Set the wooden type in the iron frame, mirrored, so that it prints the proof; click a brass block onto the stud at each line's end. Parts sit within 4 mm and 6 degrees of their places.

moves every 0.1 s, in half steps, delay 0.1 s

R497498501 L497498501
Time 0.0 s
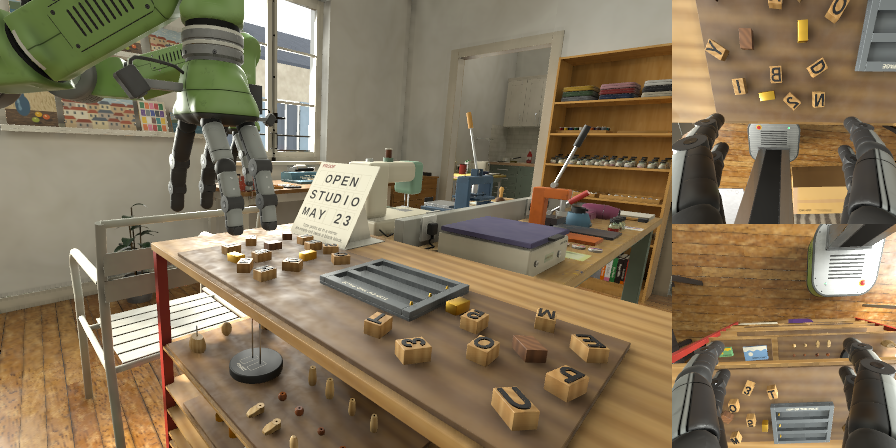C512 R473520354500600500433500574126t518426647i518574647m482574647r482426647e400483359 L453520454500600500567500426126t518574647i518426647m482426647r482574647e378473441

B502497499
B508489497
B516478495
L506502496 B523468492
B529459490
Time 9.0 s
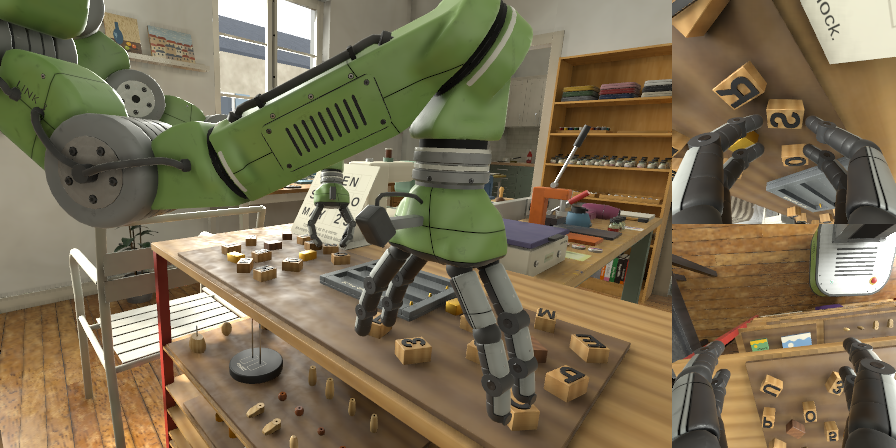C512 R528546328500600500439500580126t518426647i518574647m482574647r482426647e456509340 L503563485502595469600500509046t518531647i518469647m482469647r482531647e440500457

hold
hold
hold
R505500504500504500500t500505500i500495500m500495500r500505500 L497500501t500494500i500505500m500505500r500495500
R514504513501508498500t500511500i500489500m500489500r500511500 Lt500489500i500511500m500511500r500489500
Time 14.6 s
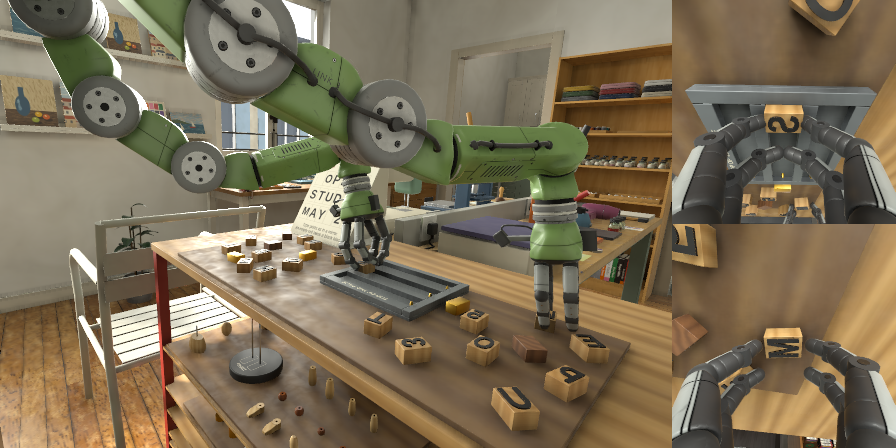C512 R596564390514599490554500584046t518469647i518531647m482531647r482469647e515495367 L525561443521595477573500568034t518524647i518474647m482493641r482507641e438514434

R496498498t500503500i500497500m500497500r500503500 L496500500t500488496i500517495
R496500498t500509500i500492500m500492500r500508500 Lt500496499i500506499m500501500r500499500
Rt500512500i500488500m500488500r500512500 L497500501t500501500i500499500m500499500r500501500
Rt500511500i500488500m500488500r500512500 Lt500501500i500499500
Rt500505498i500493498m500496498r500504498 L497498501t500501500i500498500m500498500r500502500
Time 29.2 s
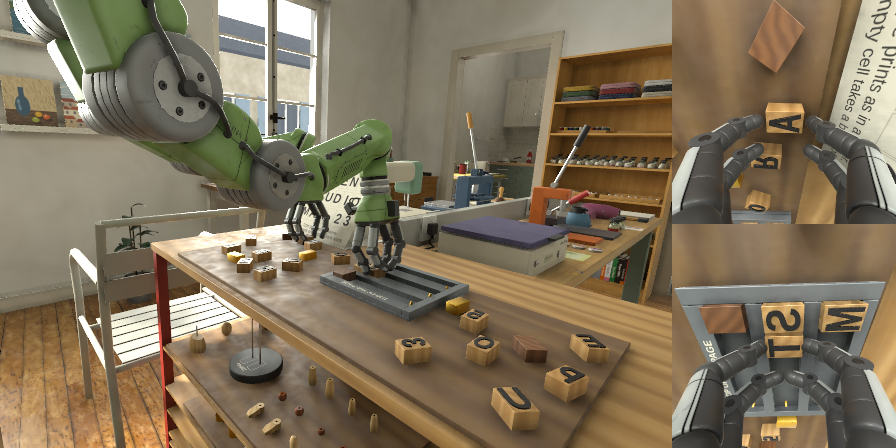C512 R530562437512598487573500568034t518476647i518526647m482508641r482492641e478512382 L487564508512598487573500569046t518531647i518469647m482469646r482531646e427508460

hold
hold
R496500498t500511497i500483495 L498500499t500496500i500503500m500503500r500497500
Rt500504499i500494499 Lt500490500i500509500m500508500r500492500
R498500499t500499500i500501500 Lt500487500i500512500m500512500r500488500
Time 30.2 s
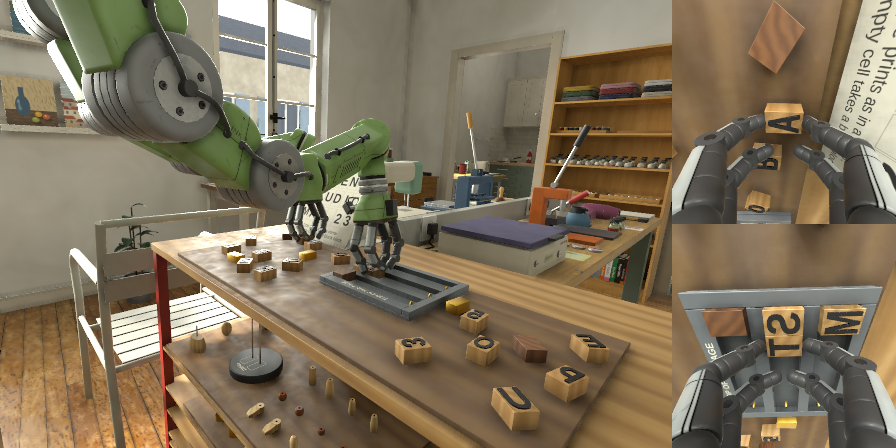C512 R529561437512598487573500569041t518472647i518529647m482511642r482489642e478512382 L487564509512598487573500569035t518525647i518474647m482483645r482517645e427508460

R504466482500496500500t500499500i500501500m500515504r500485504 L499482497m500508497r500492497
R508480464498490499500i500498500m500511503r500489503 L501466494t500485495m500502499r500498499
R516490437498482499500m500507502r500493502 L514454478
R522494413497478497500 L531450461
R527498398497474497500 L546464442
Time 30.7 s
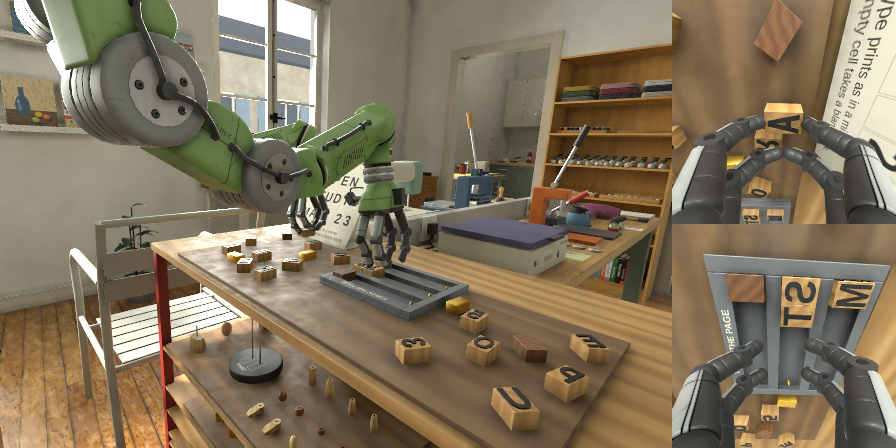C512 R532555428514598488566499575044t518470647i518530647m482528647r482472647e477512378 L490557506512598487573500569034t518524646i518474647m482492641r482508641e428507459

R530500393497472497500m500501500r500499500 L557484429
R530500391495470496500 L561496425
R529498390495470496500 L562498427
R528498392495470496500 L560498426
R527500394497472497500 L558498426
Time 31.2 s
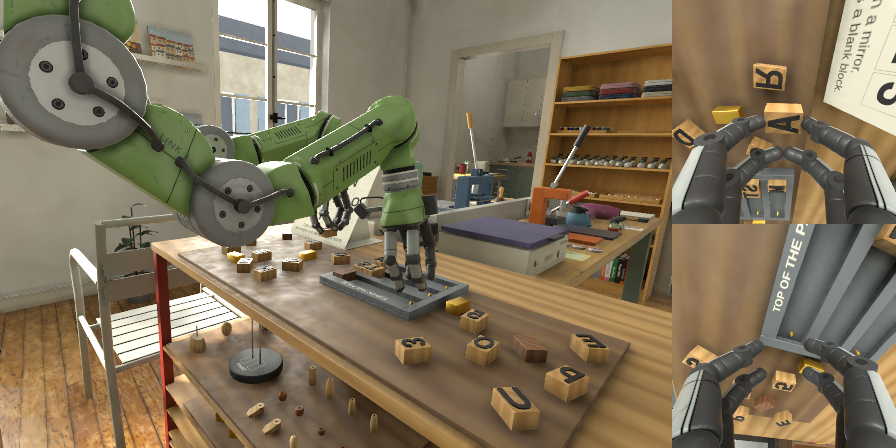C512 R541555399521597491543499590044t518470647i518530647m482529647r482471647e471518360 L506554488511599487573500569034t518524646i518474647m482492641r482508641e435506452

R529500394497472497500 L560496426
R530498393495472496500 L560498426
R528498392495470496500e483502466 L560498426
R528500392498470495500e484498468 L560500426
R527498394498472495500 L560498426501500498500
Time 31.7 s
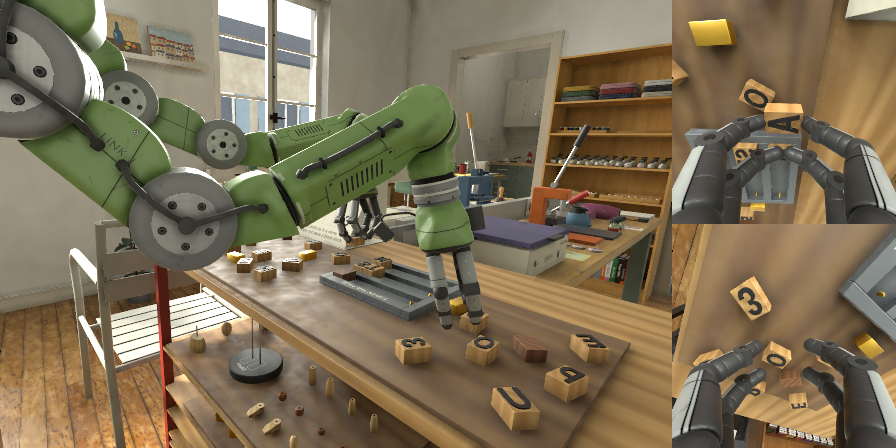C512 R549555370526597496516500599044t518470647i518530647m482529647r482471647e465521347 L523554468511599487573501569034t518524646i518474647m482492641r482508641e445503445

R526500395498472495500 L558498427
R526502400498472495500 L554500430
R524508410500476496500 L551504437
R518512433499482497500 L539506454
R508514458499488497500 L523508469
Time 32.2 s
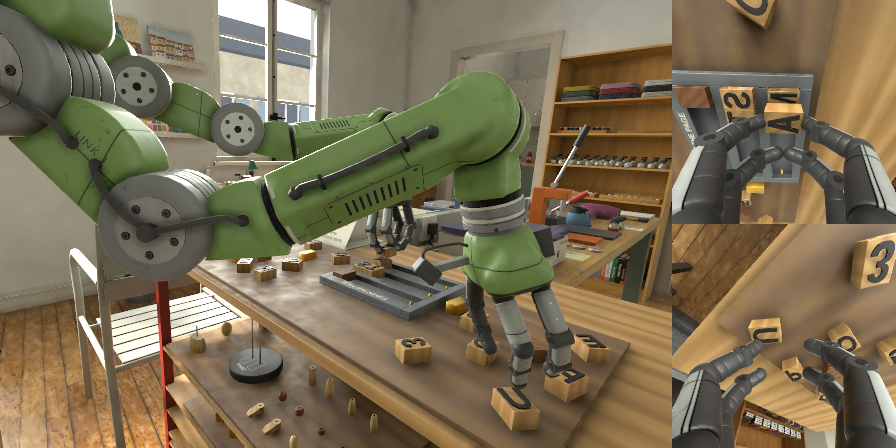C512 R557556343530595504491499600044t518470647i518530647m482529647r482471647e465521341 L539555449511599488573500569034t518524646i518474647m482492641r482508641e456496438

R502508481 L509506486
R498502495
R497498501498500499500
hold
hold
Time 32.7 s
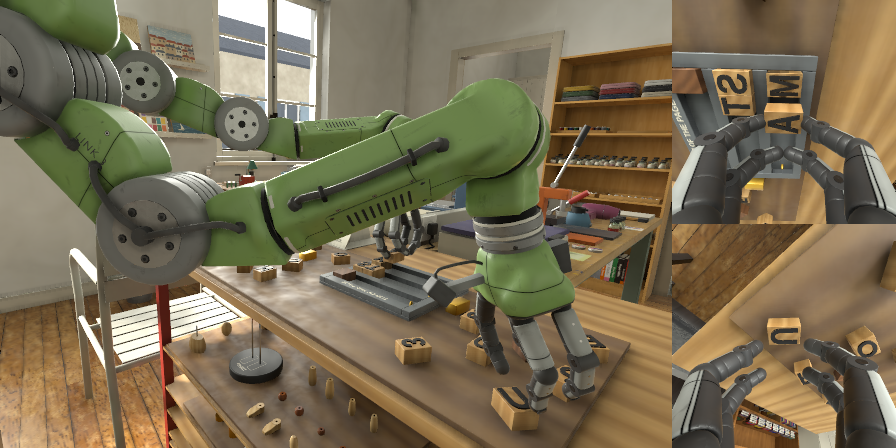C512 R558558339531595504487500599044t518470647i518530647m482529647r482471647e465521340 L541556446512599488573500569034t518524646i518474647m482492641r482508641e459494436

R498498499
L496498500
R495496502 L495498502
hold
L495498502
hold
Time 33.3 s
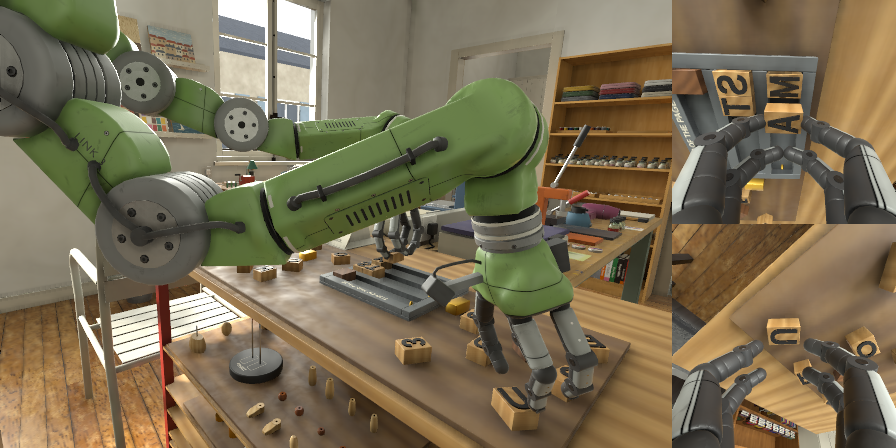C512 R558558340530595504487500599044t518470647i518530647m482529647r482471647e465521340 L541556447512599488573500569034t518524646i518474647m482492641r482508641e458494436

hold
R500504500t500499500i500501500m500502500r500498500 L497500501
R500512500500502500500 L497504501
R498514499 L497512501500498500500
R496514500 L496516500
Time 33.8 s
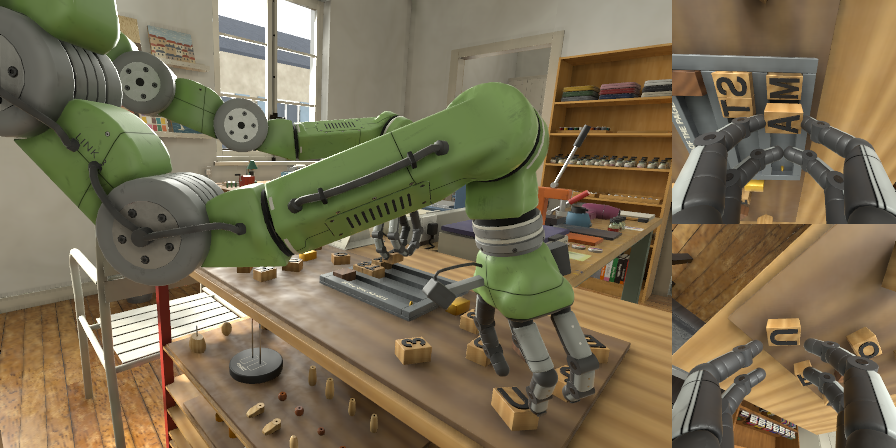C512 R558559340530595504488500599045t518469647i518530647m482530647r482470647e465522340 L541557447512599488573500569034t518524646i518474647m482492641r482508641e458494436

R496510500 L496514500
R497508501 L496512498
R497506501 L497512501
R498506499 L495510502
L493506506
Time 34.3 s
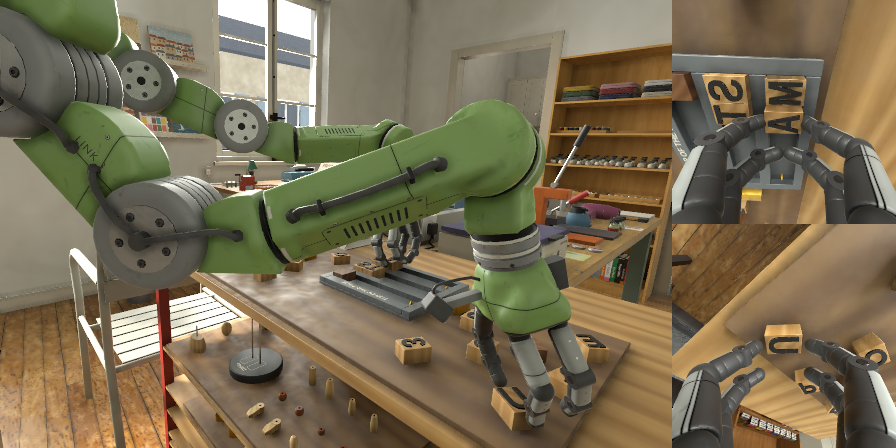C512 R558563340530595504488500599045t518469647i518531647m482531647r482469647e464523340 L541561447512599488572500569034t518524647i518474647m482492641r482508641e458495436

L490500507
hold
hold
hold
hold
hold
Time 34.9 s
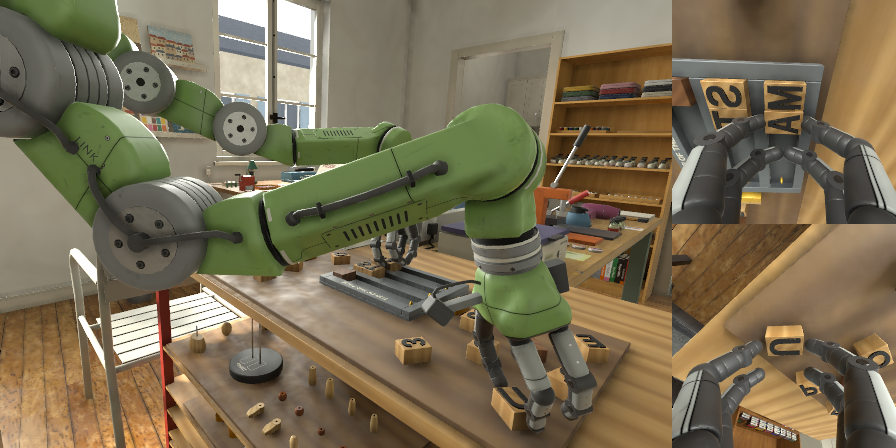C512 R558563339530595504488500599045t518469647i518531647m482531647r482469647e464523340 L540562448512599488572500569034t518524647i518474647m482492641r482508641e458496436

R497498503
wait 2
R496498500
hold
Rt500504500i500497500m500497500r500503500 Lt500489497i500517495
R497498501t500510500i500491500m500491500r500509500 L495500502t500496499i500506499
R497500501t500513500i500487500m500488500r500512500 L495502502t500501500i500499500m500499500r500501500
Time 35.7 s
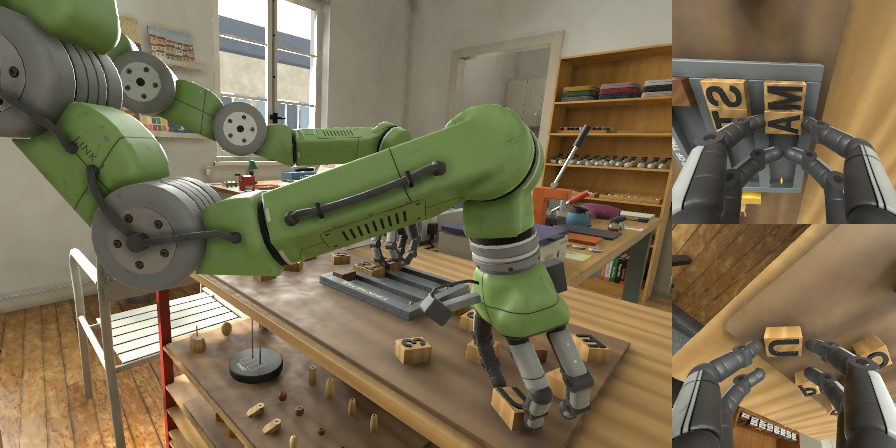C512 R558563340530595504488500599044t518470647i518530647m482531647r482469647e464523340 L540562448512599488572500569035t518524647i518474647m482492641r482508641e458496436

Rt500502500i500495500m500488500r500512500 Lt500501500i500499500m500498500r500502500
Rt500506497i500491497m500496498r500504498 Lt500501500i500498500m500497500r500503500
Rt500511495i500483494m500492496r500508496 L497498501t500502499i500498500
Rt500516494i500478492m500488494r500512494 L497494501t500505499i500494500m500492502r500508502
L498476499i500494500m500486504r500514504
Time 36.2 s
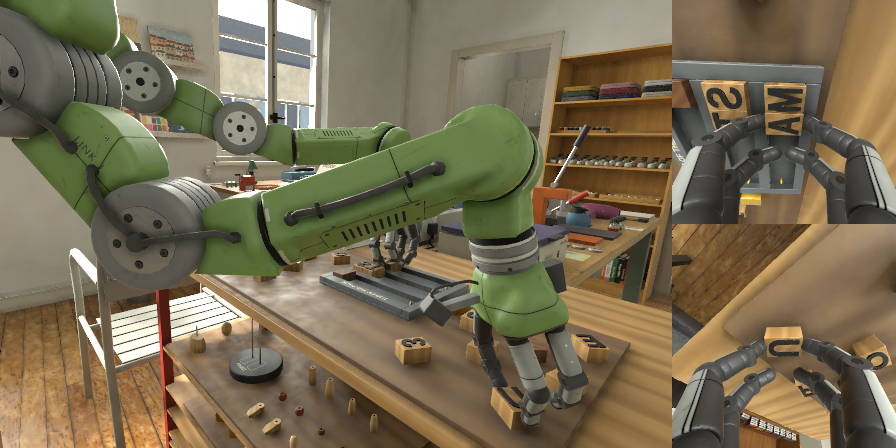C512 R558563340530595504488500599035t518475647i518526647m482517645r482483645e464523340 L540562448512599488572500569040t518527647i518472647m482490641r482510641e458495437

R497494501i500480493 L496462500t500501500i500497500m500485504r500515504
R497478501m500499500r500501500 L487466499500504500500i500501500m500489503r500511503
R495460506500496500500 L478480501502510501500i500503500m500493502r500507502
R488452536500476500500 L462490500502518501500i500503500
R480454568500456500500 L446494502503524503500
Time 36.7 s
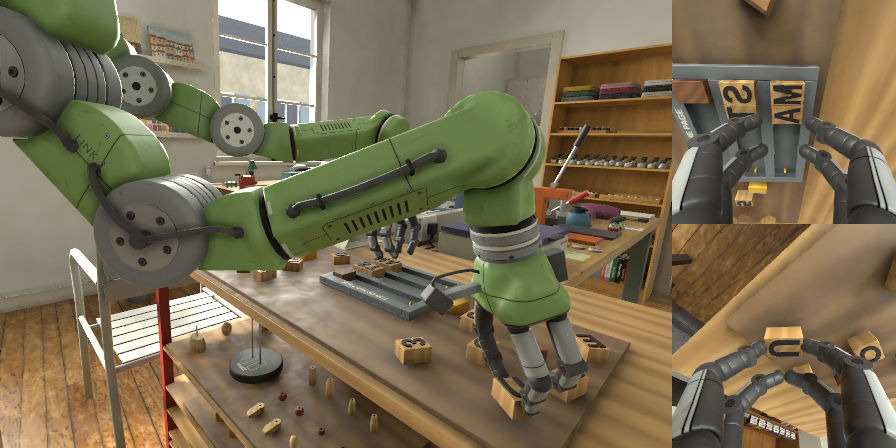C512 R558559340530595504487500599035t518475647i518526647m482508641r482492641e465522340 L538556448511599488574499567046t518530646i518468647m482473646r482527646e456497436

R473470591500440500500 L437498502505528504500
R468488604500432500500 L435498503505530504500
R467496610501428498500 L433500502505532504500
R467500610502426501500 L433500502505532503500
R469500611502426501500 L434500500505532503500
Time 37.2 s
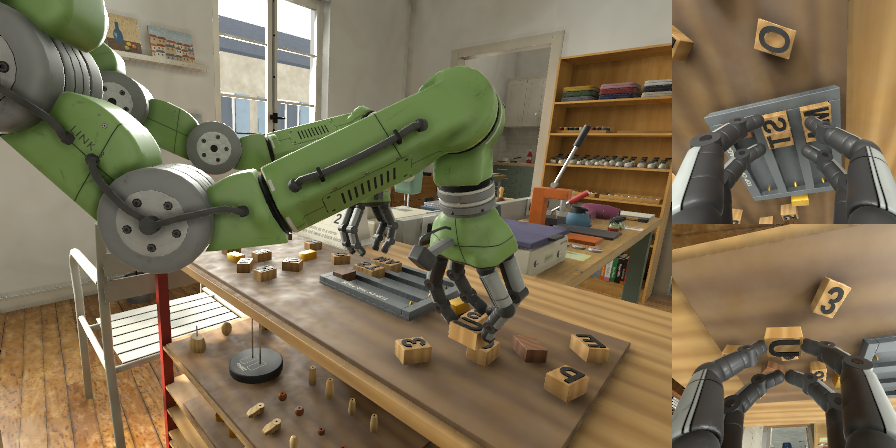C512 R551553365524595519437501577035t518475647i518526647m482508641r482492641e463520343 L522555448506599490589499545044t518530646i518470647m482472646r482528646e445506434

R468498613502426501500 L436500501505532504500
R468498613502426501500 L433502502505532504500
R468498613503426499500 L433502502505532503500
R468498613503428499500 L433500502505532503500
R468498613502428501500 L433500502505530503500
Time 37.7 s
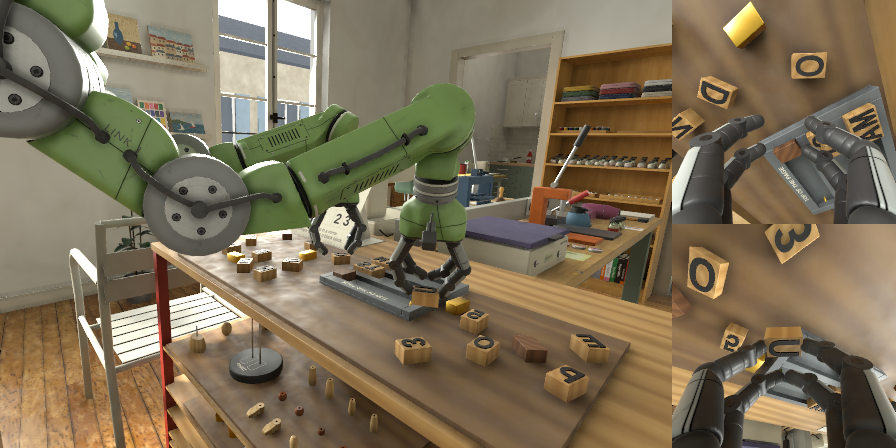C512 R542553396506595530402500519035t518475647i518526647m482508641r482492641e470517349 L505555448502600494599499517044t518530646i518470647m482471646r482528646e431511431

R470498614500426500500 L434502500504530502500
R471498612501428498500 L434506500504532502500
R470500607503432499500 L437510502506530501500
R473502598502438501500 L445512501506526501500
R479504574502452501500 L460514501504518502500
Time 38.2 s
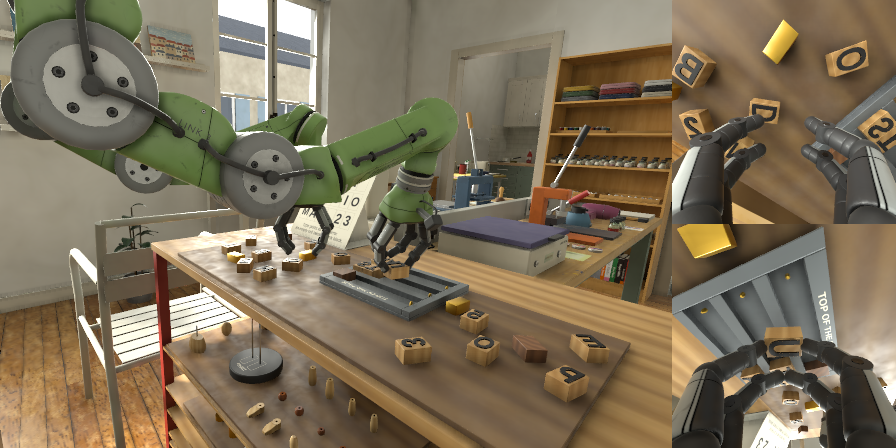C512 R533554426486595527412500453034t518475647i518526647m482508641r482492641e481510364 L487557449501600498599499488044t518530646i518470647m482471646r482528646e415514427

R486508549503468499500 L474514499502512501500
R494506523501484498500 L487508499
hold
hold
hold
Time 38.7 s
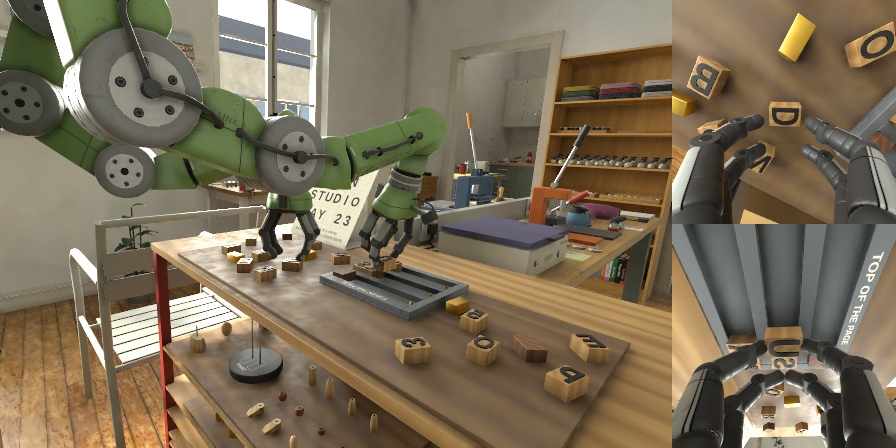C512 R529555438479595522428500431034t518475647i518526647m482508641r482492641e485505373 L481559449500600500598500478044t518530646i518470647m482471646r482528646e409516426

L498500499
L498500499
R500500500
R501500498 L499500497
hold
hold
